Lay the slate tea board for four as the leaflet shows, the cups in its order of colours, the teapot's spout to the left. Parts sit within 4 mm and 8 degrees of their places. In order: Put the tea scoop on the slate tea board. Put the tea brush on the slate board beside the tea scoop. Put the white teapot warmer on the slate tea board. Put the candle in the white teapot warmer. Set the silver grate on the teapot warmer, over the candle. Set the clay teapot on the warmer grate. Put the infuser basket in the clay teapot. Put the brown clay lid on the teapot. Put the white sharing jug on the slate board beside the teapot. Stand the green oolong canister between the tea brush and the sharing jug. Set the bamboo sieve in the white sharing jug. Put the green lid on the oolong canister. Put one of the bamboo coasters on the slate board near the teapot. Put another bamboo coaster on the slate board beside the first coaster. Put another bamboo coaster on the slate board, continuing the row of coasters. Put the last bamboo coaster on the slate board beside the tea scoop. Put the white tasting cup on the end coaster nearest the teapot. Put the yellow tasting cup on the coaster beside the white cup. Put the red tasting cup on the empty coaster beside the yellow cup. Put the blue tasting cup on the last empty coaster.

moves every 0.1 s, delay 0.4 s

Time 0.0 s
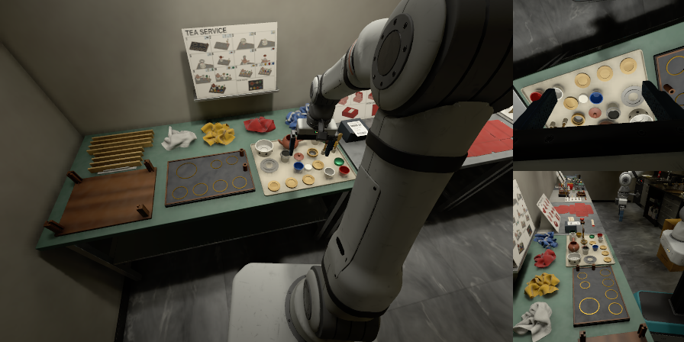C551 R549633373500600501400500501110e545523296

hold
B503500503
B511500511
B521500523
B530501536
R499501501 B537501548
R499500500 B541502556
B543503559
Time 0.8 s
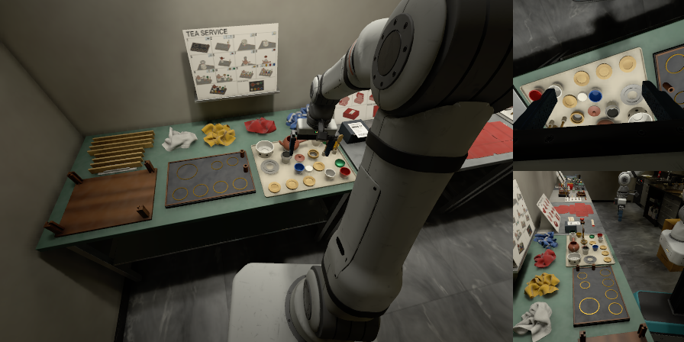C551 R549633374500600501400500501110e545523296

B540504558
B536505553
B528506540
B518507521
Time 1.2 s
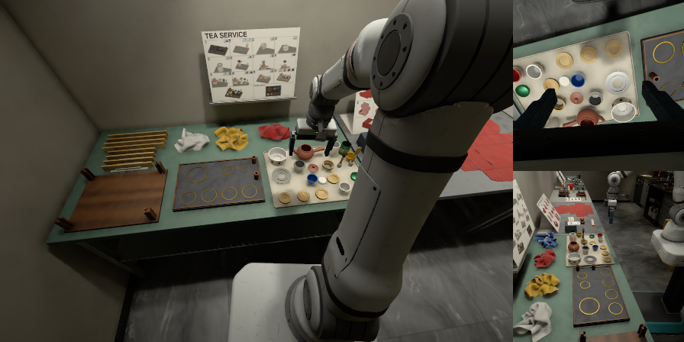C551 R549633374500600501400500501110e546523294

hold
R502499498
hold
hold
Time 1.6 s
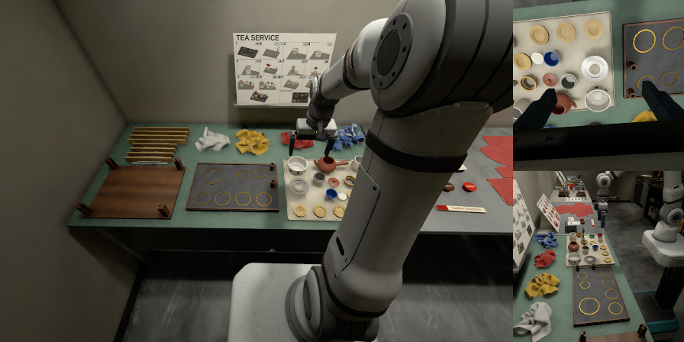C551 R549633373500600500400500501110e546523294

R500500500
hold
hold
hold
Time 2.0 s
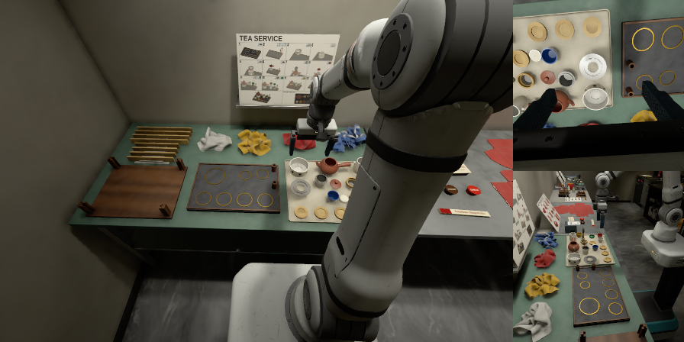C551 R549633374500600501400500501110e545523296

hold
hold
R505491500500500500460 B500500500
R513485502500500500460
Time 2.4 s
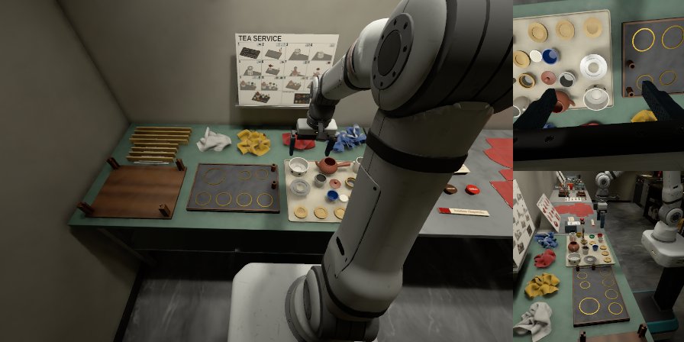C551 R549633373500600501400500501110e545523296

R528491505500500500460
R542502507500500500460
R550511509500500500460
R552515509500500500460
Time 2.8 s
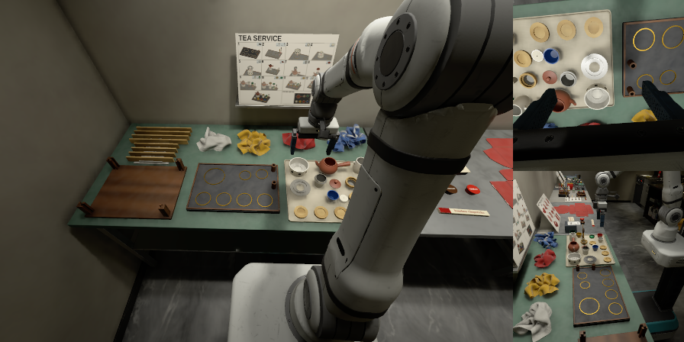C551 R550632373500600500400500501110e546523295

R553517509500499500460
R553518509500499499468
R553518509500500499500
R552518508
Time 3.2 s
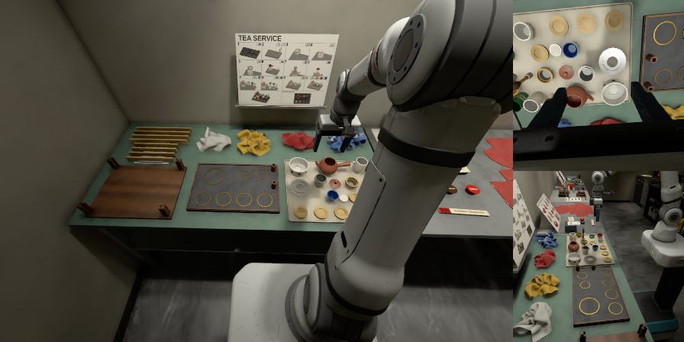C551 R569632377500600500400500501077e551524299

R552518508
R553518509
R553518509
R552519509
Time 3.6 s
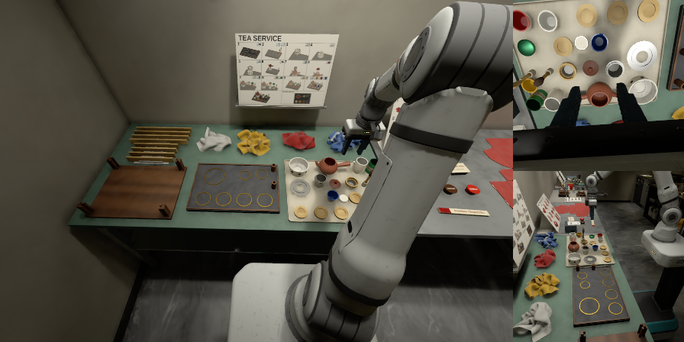C551 R592640381499600500400499500041e561530308

R552519509
R551520509
R549522508500499500500
R545524507
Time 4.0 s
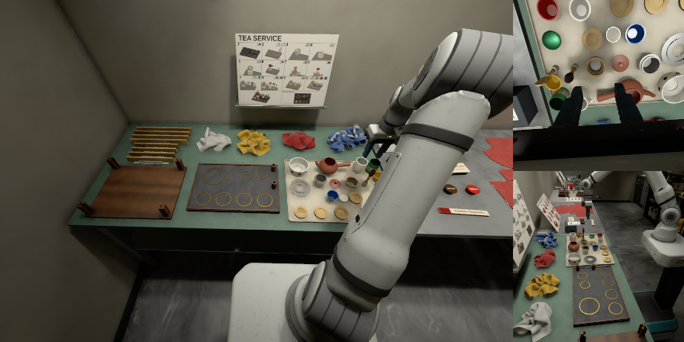C551 R615648385500600500400500500040e574538317

R533524506
R518521504
R507512501
hold
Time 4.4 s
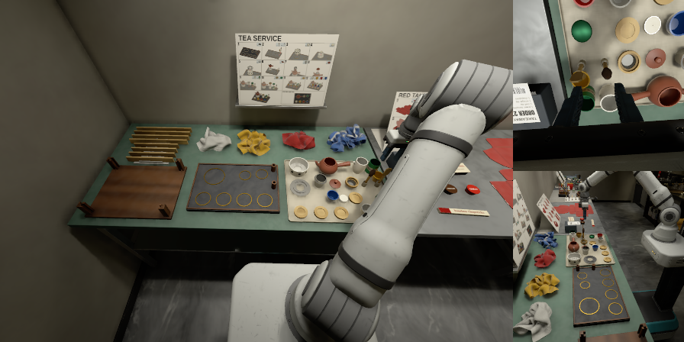C551 R637657389499600500400499499040e587551324

hold
hold
hold
hold
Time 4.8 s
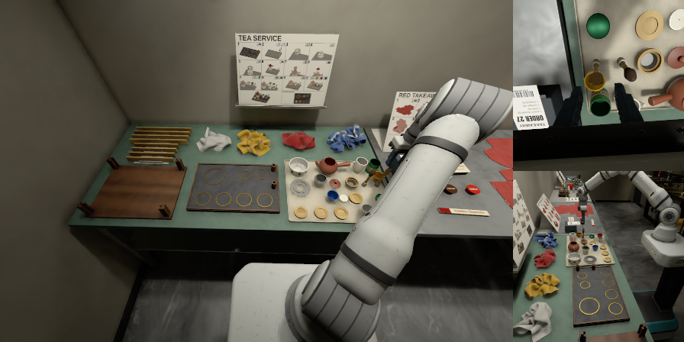C551 R644664390499600500400499499040e594559328

R502513502500501499500
R504526504500503499500
R503529504
R501523502
R499520499
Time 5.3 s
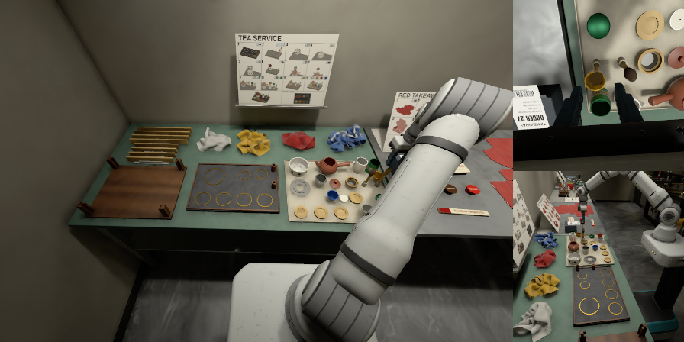C551 R644664390500600500400500499040e594559328

R500520499
R500515500
R500508500
hold
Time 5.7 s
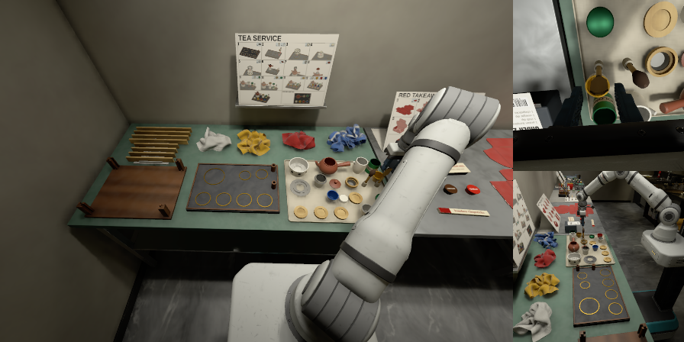C551 R645675392500600500400500502040e597566331

hold
R500500500500500500474
R500500500
hold
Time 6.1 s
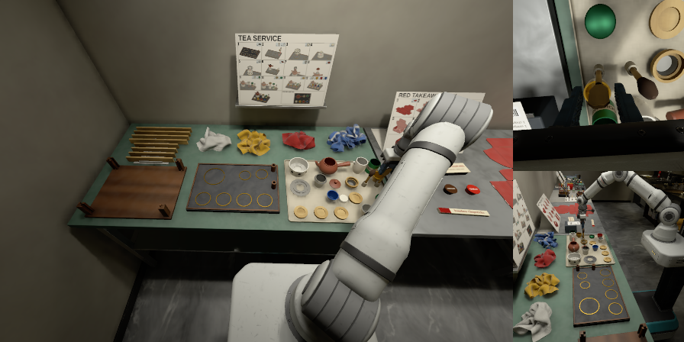C551 R645681392500600500400500502040e598569332

hold
hold
hold
hold
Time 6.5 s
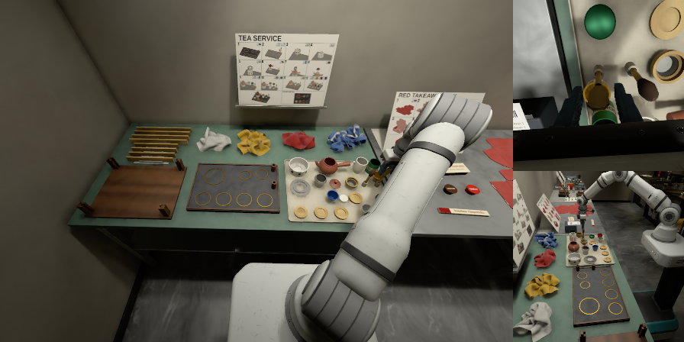C551 R645682392500600500400500502040e598569333

hold
R500488500
R500475500
R499461500
R497453500
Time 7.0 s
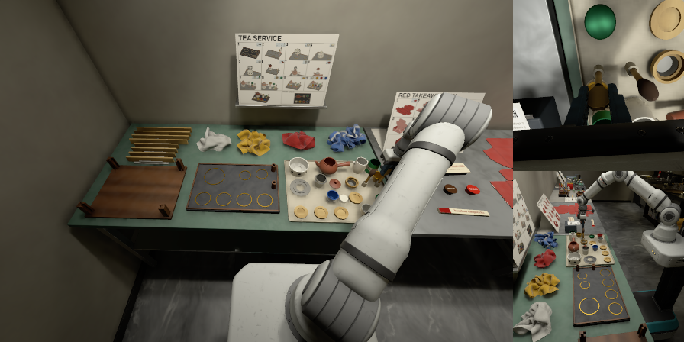C551 R645682392500600500400500502023e598569333

R492449500
R485450499
R474456499
R463464498
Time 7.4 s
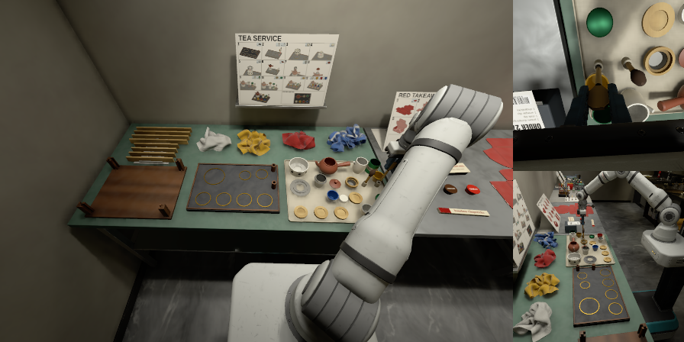C551 R645672392501600500400501502023e596564330

R454477498
R449489498
R447499498
R447504498
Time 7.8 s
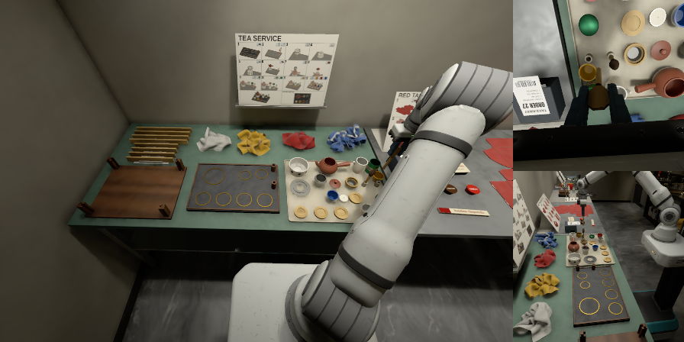C551 R636649391501600500400501502023e588551324

R447506497
R447507497
R447508498
R447508498
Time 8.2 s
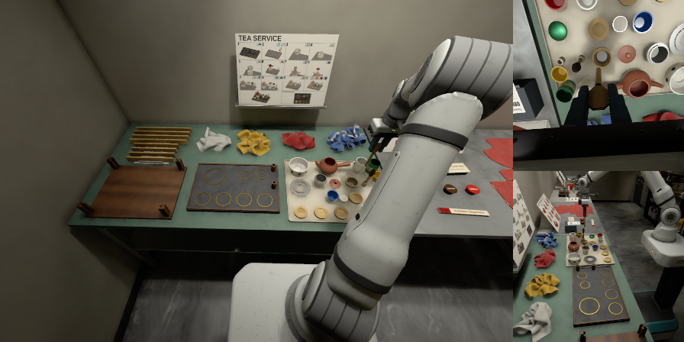C551 R614645390501600500400501502023e576541320

R447508498
R447508497
R447508498
R447508498
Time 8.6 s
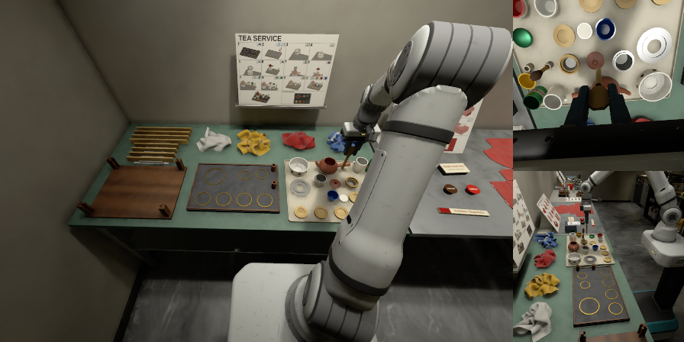C551 R590649389501600500400501502023e565537318

R447508498
R447508498
R447509497
R448510497
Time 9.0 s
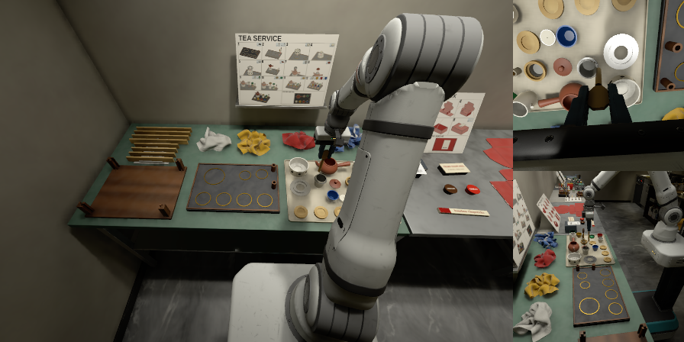C551 R567652388501600500400501502023e555534318

R450513498
R454516498
R466518499
R480517499
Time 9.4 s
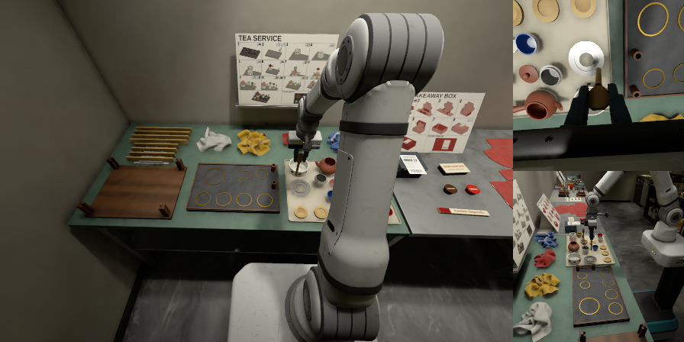C551 R546656387501600500400501502023e545534319

R492510500
hold
hold
hold
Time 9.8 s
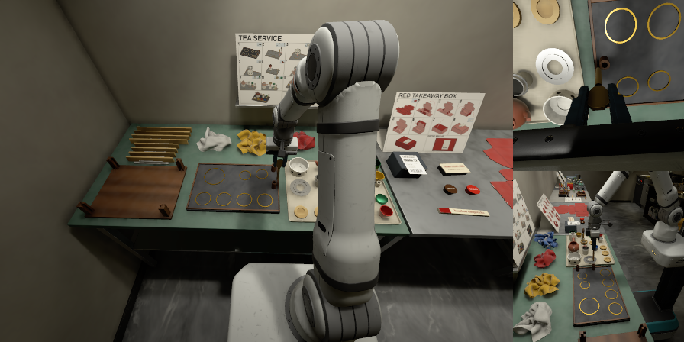C551 R526664386501600500400501502023e536537322

R498505500
R497509500499501500500
R498510500
R499509500
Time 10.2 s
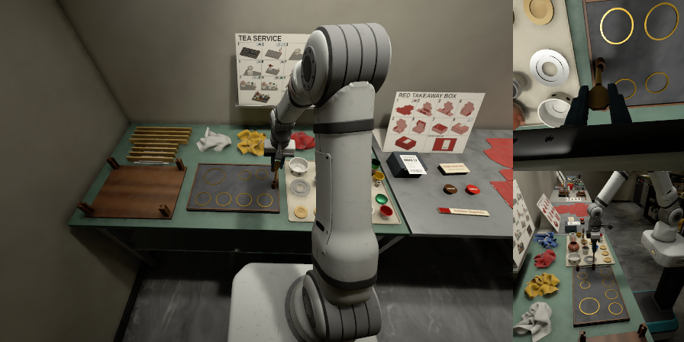C551 R525665386500600500400500502023e534538324

R500511499
R500513499
R500518500
R500520500
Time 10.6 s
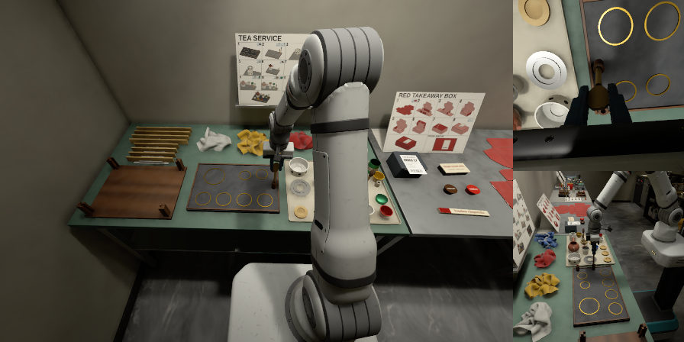C551 R524668386500600499400500503023e534540326

R500515500
R500508500
R500503500
hold
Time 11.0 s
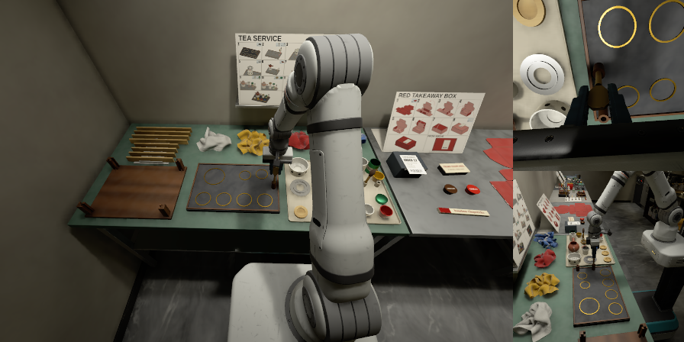C551 R524676386500600499400500503023e533543330

hold
R500501500500500500511
hold
hold
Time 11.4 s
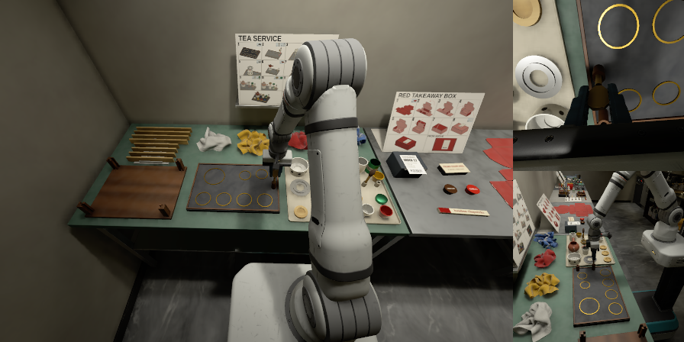C551 R524679386500600499400500503023e533545332

hold
hold
hold
hold
R500487500
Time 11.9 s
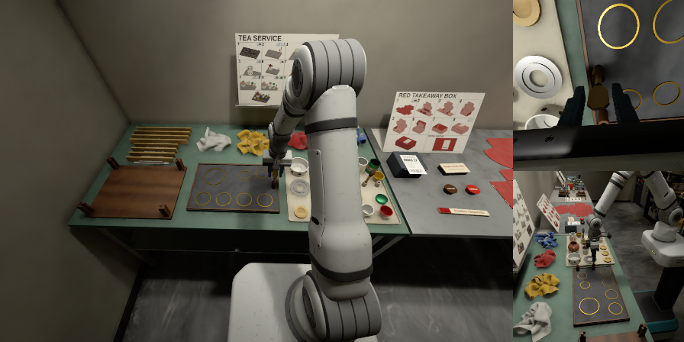C551 R524679386500600499400500503034e533546332

R501472500
R502459500
R505454500501500500503
R512459501
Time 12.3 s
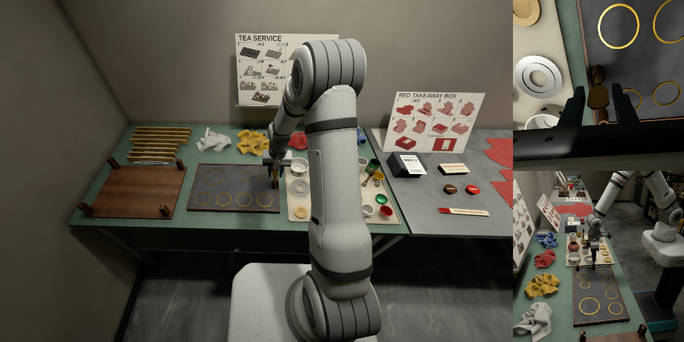C551 R524679386500600499400500503034e533546332

R521468500
R533483502
R544495503
R550502503
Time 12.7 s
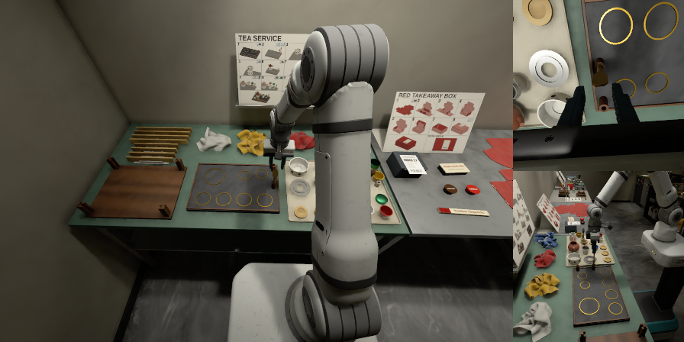C551 R525663386500600500400500503034e535537323

R552504502500499500500
R552505502
R552506502
R552506502
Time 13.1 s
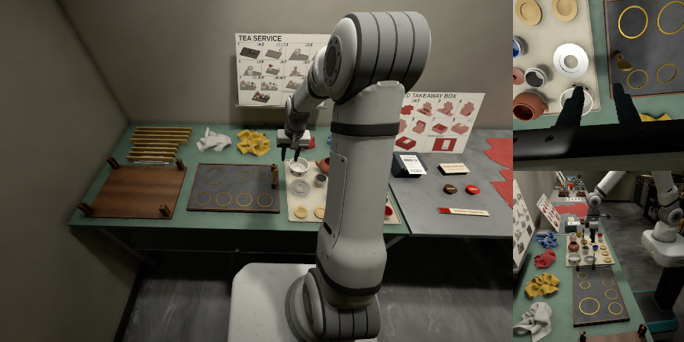C551 R536654386500600500400500503037e542534318

R552506502
R551506502
R551505503
R552505503
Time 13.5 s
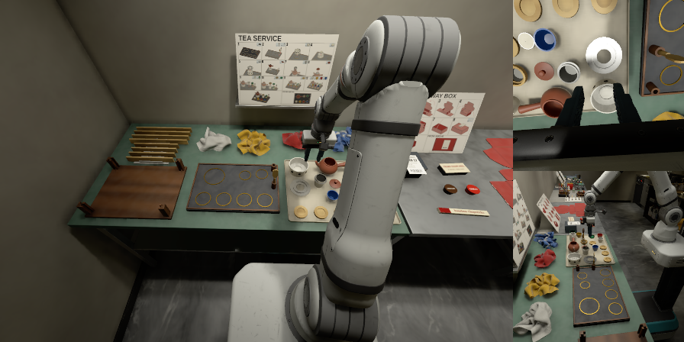C551 R559656388499600500400499502037e552536320

R552506502
R552506502
R552506502
R551506502
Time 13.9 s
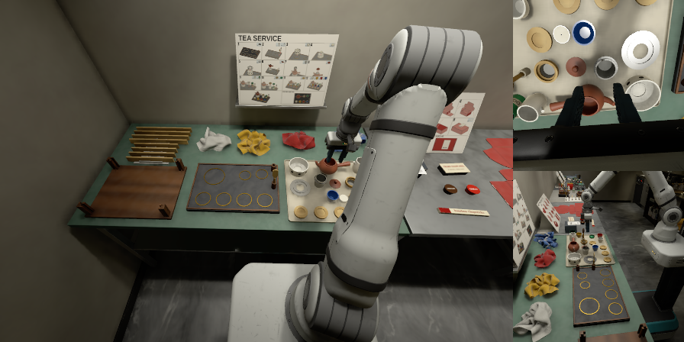C551 R581659389499600500400499502037e563539323

R550506503
R546508502
R539512502501499500500
R524516501
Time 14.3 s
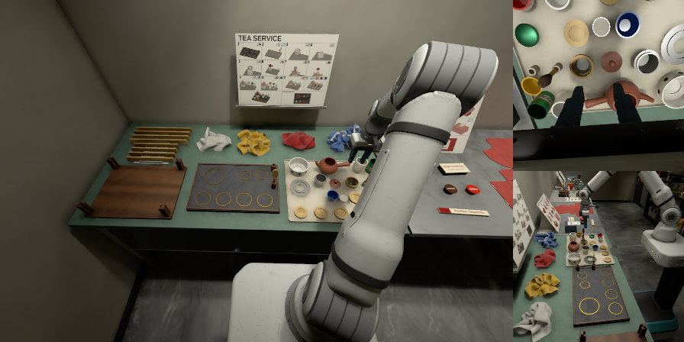C551 R607662390500600500400500502037e575545326

R511517500
R503511500500500499500
hold
hold
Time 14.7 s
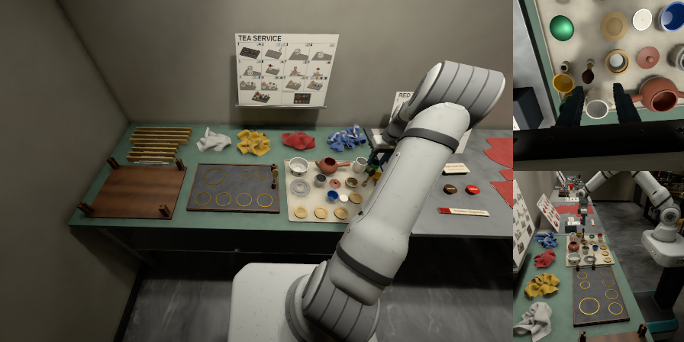C551 R625665391499600500400499501037e586554328

hold
hold
R499511501
R499522501
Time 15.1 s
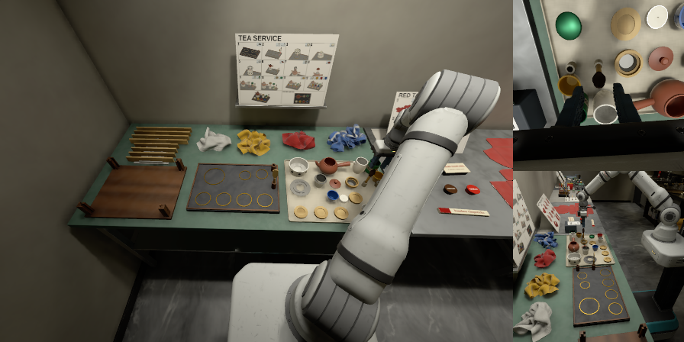C551 R630671392500600500400500501037e588557330

R500527501
R500525500500501499500
R500517499
R500509500500500500500
hold
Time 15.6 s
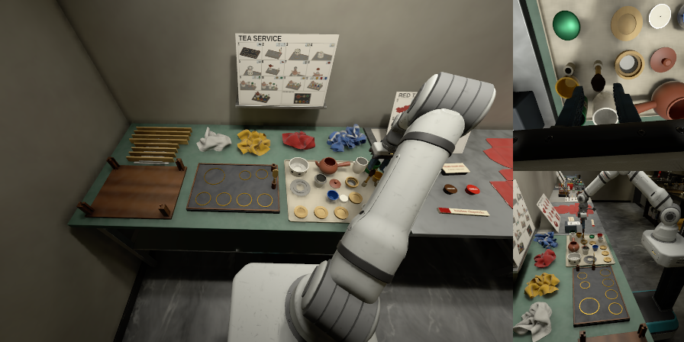C551 R630675392500600500400500501037e589559331

hold
R500499499500500500474
R499500499
hold
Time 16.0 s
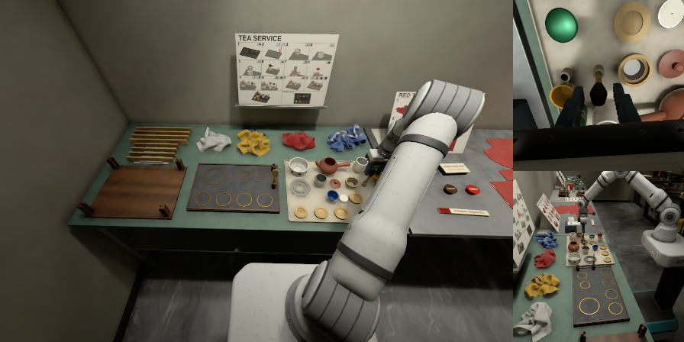C551 R630683392501600500400501502037e591564334

hold
hold
hold
hold
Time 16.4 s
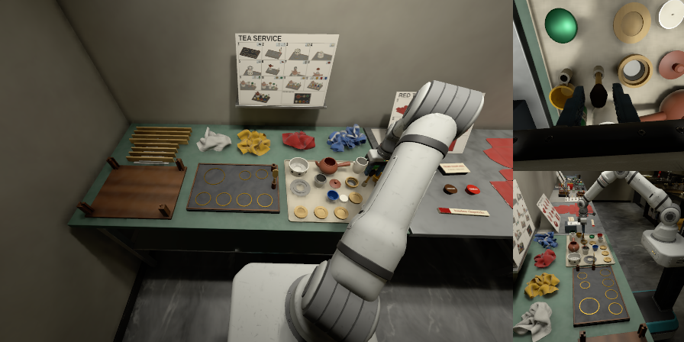C551 R630683392500600500400500501031e591564334

hold
R500488500
R500475500
R498461500
R493453501
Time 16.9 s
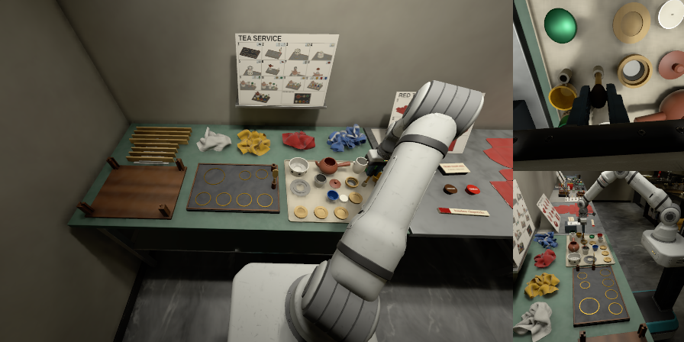C551 R630683392500600500400500501020e591564334

R481457504
R469467506
R457481508
R450492510
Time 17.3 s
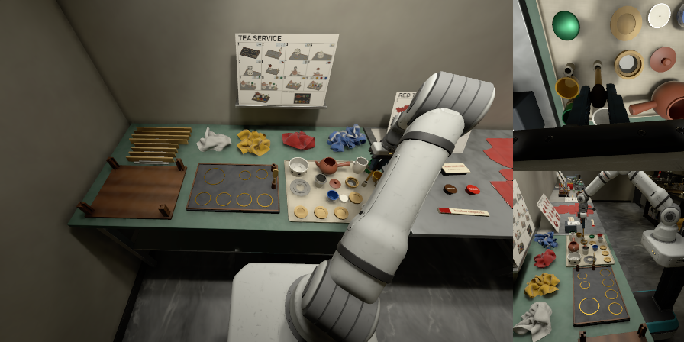C551 R629671392500600500400500501020e588558331

R446498510
R446500510
R446501510
R446501510
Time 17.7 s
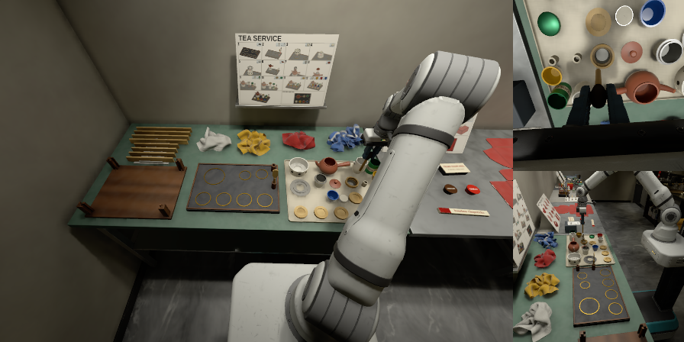C551 R614659395501600500400501501020e579549327

R447501510
R447501509
R446501510
R446501510
